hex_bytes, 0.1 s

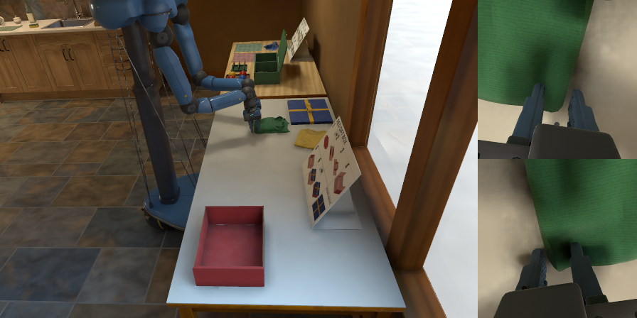R 37 955 1687, 16 99 -1, 99 -16 -5, 30. L 42 955 1803, 16 99 -1, -99 16 4, 30. Base. Camera 974, -3 56 83, 100 6 0

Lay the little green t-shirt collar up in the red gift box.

7F98078057F17FE801B948008018008128027FFBA0800800800
